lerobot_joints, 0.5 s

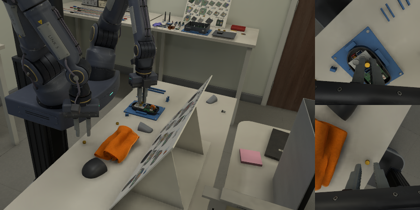R joints 15 10 1 144 -44 28 -94, 250 -264 850, 0 0 -100, -86 -50 0, 24. L joints -42 38 -16 124 -16 29 -1, 328 57 843, 0 0 -100, 69 73 -1, 10. Torso joints 489. Base. Camera 725 -910 1413, -28 83 -49, 93 36 7
{"right_j1.pos": 14.7, "right_j2.pos": 9.7, "right_j3.pos": 0.6, "right_j4.pos": 144.2, "right_j5.pos": -44.4, "right_j6.pos": 28.3, "right_j7.pos": -94.4, "right_grip.pos": 22, "left_j1.pos": -41.6, "left_j2.pos": 37.8, "left_j3.pos": -15.8, "left_j4.pos": 124.4, "left_j5.pos": -15.8, "left_j6.pos": 29.4, "left_j7.pos": -0.8, "left_grip.pos": 9, "t1.pos": 488.7, "forward.pos": 0.0, "left.pos": 0.0, "turn_left.pos": 0.0}

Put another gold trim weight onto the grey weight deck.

{"right_j1.pos": 14.7, "right_j2.pos": 9.7, "right_j3.pos": 0.6, "right_j4.pos": 144.2, "right_j5.pos": -44.4, "right_j6.pos": 28.3, "right_j7.pos": -94.4, "right_grip.pos": 22, "left_j1.pos": -41.6, "left_j2.pos": 38.4, "left_j3.pos": -15.9, "left_j4.pos": 124.5, "left_j5.pos": -15.8, "left_j6.pos": 28.7, "left_j7.pos": -0.6, "left_grip.pos": 0, "t1.pos": 488.7, "forward.pos": 0.0, "left.pos": 0.0, "turn_left.pos": 0.0}
